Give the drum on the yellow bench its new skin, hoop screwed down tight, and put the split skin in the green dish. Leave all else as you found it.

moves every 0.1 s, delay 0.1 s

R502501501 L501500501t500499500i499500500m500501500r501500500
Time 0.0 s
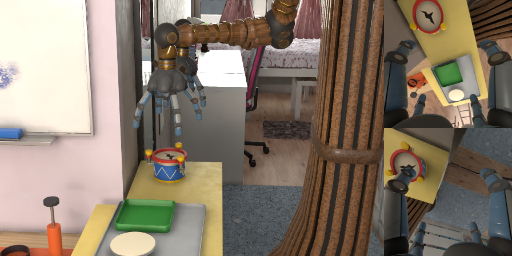C519 R488639761494600498547504588195t500390679i609500679m500609679r391500679e594581791 L481630659500600504594498534195t500610679i610500679m500390679r390500679e577555703

R501502498500501500500t500506500i494500500m500494500r506500500 L501502504501503501500t500494500i494500500m500506500r506500500
R500504493500503500500t500512500i489500500m500489500r511500500 L501504508504507503500t500488500i488500500m500512500r512500500
R501504493500503500500t500511500i489500500m500489500r511500500 L501504507504507503500t500489500i488500500m500512500r512500500
Rt500509500i489500500m500489500r511500500 Lt500491500i489500500m500511500r511500500
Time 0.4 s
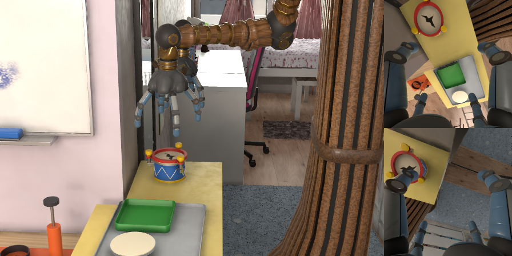C519 R488640759494600499550504587178t500401679i599500679m500599679r401500679e594582788 L480631662498600508596500527178t500599679i599500679m500401679r401500679e578556702

R501501501t500506500i489500500m500489500r511500500 Lt500494500i489500500m500511500r511500500
Rt500505500i489500500m500489500r511500500 Lt500495500i489500500m500511500r511500500
Rt500505500i489500500m500489500r511500500 Lt500495500i489500500m500511500r511500500
Rt500507500i489500500m500489500r511500500 Lt500493500i489500500m500511500r511500500
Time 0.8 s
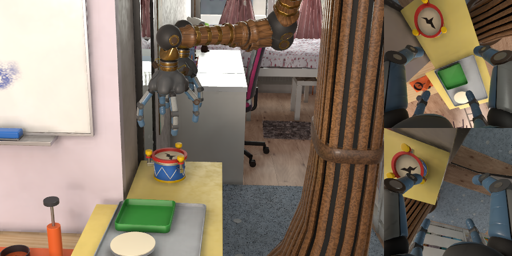C519 R488640759494600499550504587158t500409679i586500679m500586679r414500679e594582788 L480631662498600509597500526157t500591679i586500679m500414679r414500679e578556702

Rt500508500i489500500m500489500r511500500 Lt500492500i489500500m500511500r511500500
R502502501t500508500i489500500m500489500r511500500 L502501502t500491500i488500500m500512500r512500500
Rt500508500i489500500m500489500r511500500 Lt500491500i488500500m500512500r512500500
R502502502t500509500i489500500m500489500r511500500 L502501502t500491500i488500500m500512500r512500500
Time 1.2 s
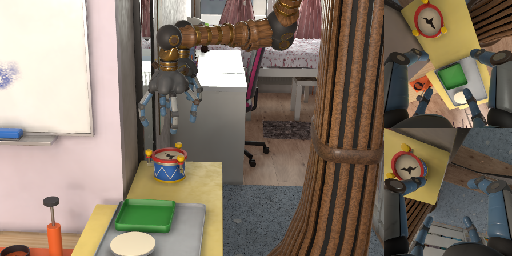C519 R488640759494600499550504587135t500418679i573500679m500573679r427500679e594582788 L481631662498600509596500526133t500581679i572500679m500428679r428500679e579556702

Rt500509500i488500500m500488500r512500500 Lt500491500i488500500m500512500r512500500
Rt500509500i488500500m500488500r512500500 Lt500491500i488500500m500512500r512500500
Rt500509500i488500500m500488500r512500500 Lt500490500i488500500m500512500r512500500
Rt500511500i487500500m500487500r513500500 Lt500488500i488500500m500512500r512500500
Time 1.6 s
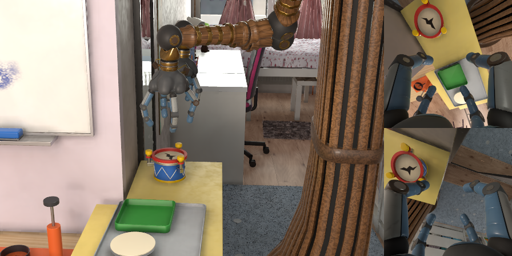C519 R488641759494600499550504587110t500430679i559500679m500559679r441500679e594582789 L481631662498600509596500526107t500569679i558500679m500442679r442500679e579556702

Rt500512500i487500500m500487500r513500500e494508483 Lt500488500i487500500m500513500r513500500
Rt500512500i487500500m500487500r513500500e496514471 Lt500488500i487500500m500513500r513500500
Rt500513500i487500500m500487500r513500500e496515466 Lt500487500i487500500m500513500r513500500
Rt500513499i487500499m500487499r513500499e495514466 Lt500487500i487500500m500513500r513500500
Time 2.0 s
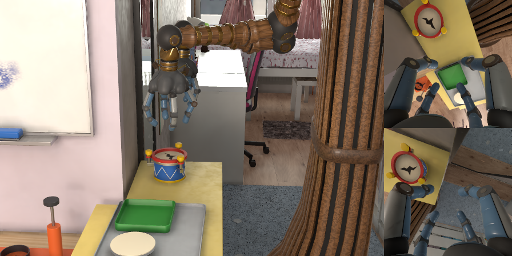C519 R488641759494600498550505586079t500445679i544500679m500544679r456500679e595586781 L481631662498600509596500526077t500554679i543500679m500457679r457500679e579556702

Rt500513499i487500499m500487499r513500499e494513466 Lt500487500i487500500m500513500r513500500
Rt500513500i494500500m500494500r506500500e494512467 Lt500487500i487500500m500513500r513500500
Rt500512500i495500500m500495500r505500500e493510468 Lt500487499i487500499m500513499r513500499
Rt500511500i497500500m500497500r503500500e493509468 Lt500487499i486500499m500514499r514500499
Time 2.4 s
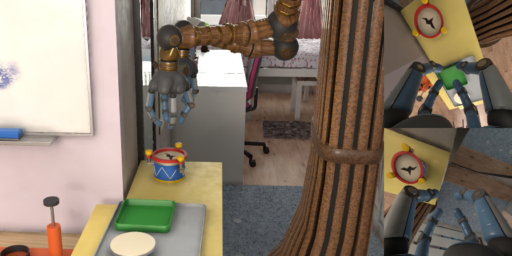C519 R488641759494600498550505587052t500461679i533500679m500533679r467500679e596590769 L481631662498600509596500526045t500537679i528500679m500472679r472500680e579556702

Rt500502499i494500498m500494498r506500498e493508469 Lt500487499i488500499m500512499r512500499
Rt500506497i486500495m500486495r514500495e492507471 Lt500489500i494500500m500506500r506500500
Rt500503500i499500500m500499500r501500500e492506473 Lt500489501i496500500m500504500r504500500
Rt500506499i495500498m500495498r505500498e492505475 Lt500499500i497500499m500503499r503500499
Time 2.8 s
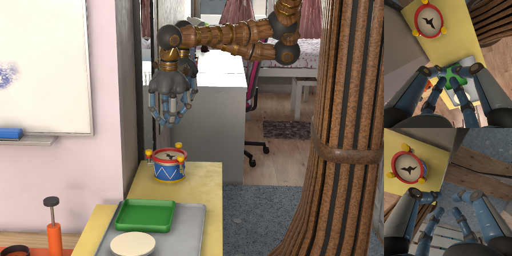C519 R488641759494600498550504587035t500469677i524500676m500524676r476500676e595592760 L481631662498600509596500526020t500522679i518500679m500482679r482500679e579556702

Rt500498502i507500503m500507503r493500503e492504477 Lt500495496i488500494m500512494r512500494
Rt500499501i502500501m500502501r498500501e493504480 Lt500496500i499500500m500501500r501500500
Rt500499501i505500502m500505502r495500502e493503482 Lt500493498i494500497m500506497r506500497
Re493502483 Lt500489495i487499492m500513492r513499492
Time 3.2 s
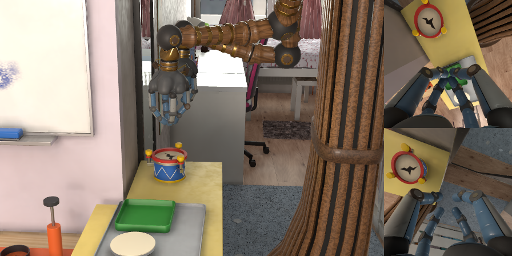C519 R488641759494600499550504587040t500469679i528500678m500528678r472500678e595594753 L481631662498600509596500526010t500517678i513500677m500487677r487500677e579556702

Rt500501500 Lt500500501i503500502m500497502r497500502
Lt500501501i501499500m500500501r499499500
Lm500500501
Lt500500501i503499501m500497501r497499501
Lm500497501
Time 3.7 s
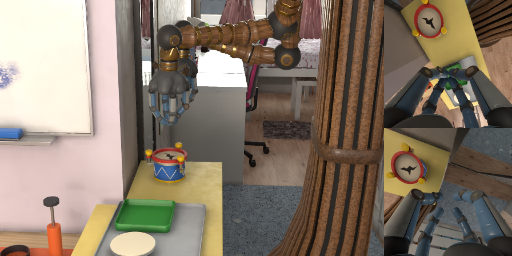C519 R488641759494600499550504587041t500470679i530500679m500530679r470500679e594594751 L481631662498600509596500526009t500515678i513500677m500487678r487500677e579556702

Li503500502r497500502
R501501501500501500500 L501501502501501501500
R501504494500503499500 L501504507504507504500
R500508485499507499500 L501507513507514507500
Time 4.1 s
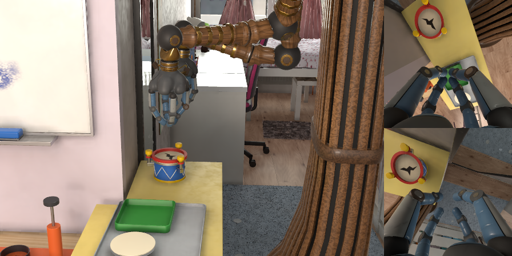C519 R488641758495600499552504585041t500470679i530500679m500530679r470500679e594594751 L481632663496599512598502522012t500516679i516500679m500484679r484500679e580557701

R500512475499511499500 L501510518510519510500
R500516469500514498500 L501512519511522512500e507519482
R500519466500515498500 L502514519511522513500e508519480
R500521466500516499500 L501515519510522514500e509521477
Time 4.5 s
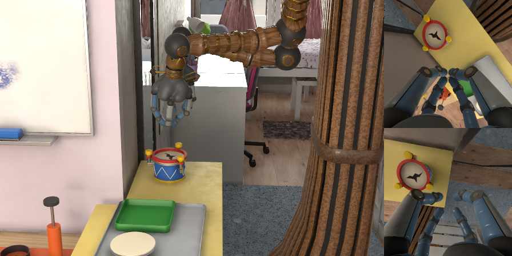C519 R488647745497600500568502573041t500470679i530500679m500530679r470500679e593594749 L480636671486595529598517492012t500516679i516500679m500484679r484500679e587563695

R500524468500516499500 L501516518510521516500e510521474
R500525471499515498500 L501517517509520517500e510521473
R500522478499512499500 L501518516509520518500e510521472
R500517485500509500500 L502519515508520519500e509521471
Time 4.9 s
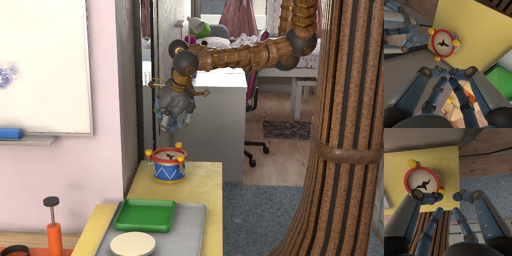C519 R487657732499600500583500556041t500470679i530500679m500530679r470500679e592594747 L480643679476585547584543467012t500515679i516500679m500484679r484500679e595570686

R501510492500505500500 L502520515507518520500e508519472
R501504498 L501521514507517521500e502515478
L501522512507517522500e496512484
L502522511506516522500e493512485
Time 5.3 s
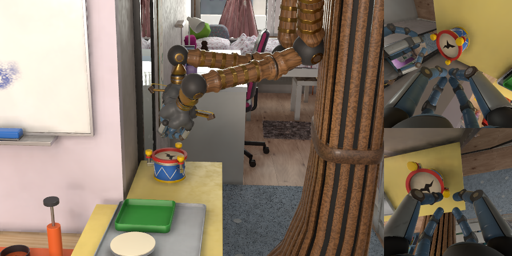C519 R487660730499600500585500553041t500470679i530500679m500530679r470500679e592594746 L480651686467570563555569453012t500515679i516500679m500484679r484500679e599574679

L501521510505513521500e494513482
L501519508504511519500e495514478
L502512505502507513500
L502506502
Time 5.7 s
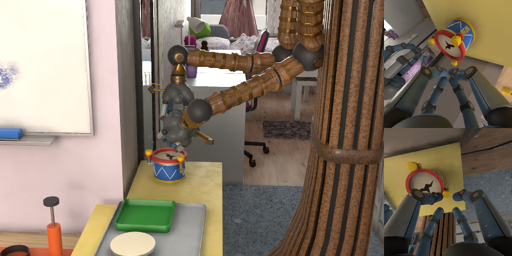C519 R487660730499600500585500553041t500470679i530500679m500530679r470500679e592594746 L480658689461556573527583451012t500515679i516500679m500484679r484500679e598578673

hold
L501501502500500500500
hold
hold
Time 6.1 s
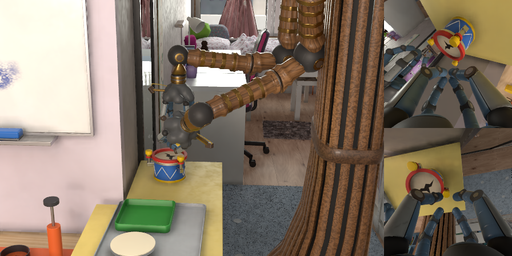C519 R487660730499600500585500553041t500470679i530500679m500530679r470500679e592594746 L480658689461556573526583451012t500515679i516500679m500484679r484500679e598578673

hold
R501508500 L499508506
R501517499 L496517511
R501524498 L492525516e484510489
R501527498 L491529517e481510488
